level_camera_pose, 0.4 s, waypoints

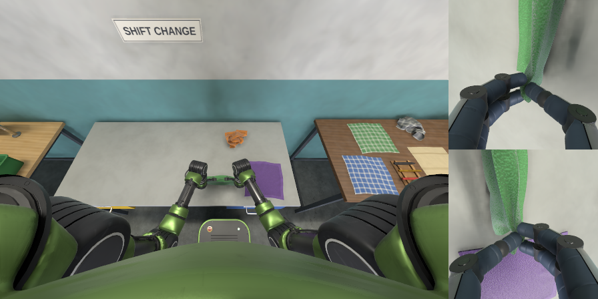R 85 920 316, -1 92 39, -2 -39 92, 0, tips 0 -10 143, 12 2 145, -12 1 145. L -128 922 310, -1 92 39, 3 39 -92, 0, tips 0 10 143, 12 -5 146, -12 -5 146. Base. Head 0 60. Camera 1822, 0 87 50, 100 0 0
R521730329499592539498461592000t500500500i500500500m500500500 L468730328499592539503539408000t500500500i500500500m500500500 B500500500 E500500

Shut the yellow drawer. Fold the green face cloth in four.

R522739319500590543498457590000t500528483i500477486m500478486 L468740318499591542503542409000t500470481i500524486m500525485
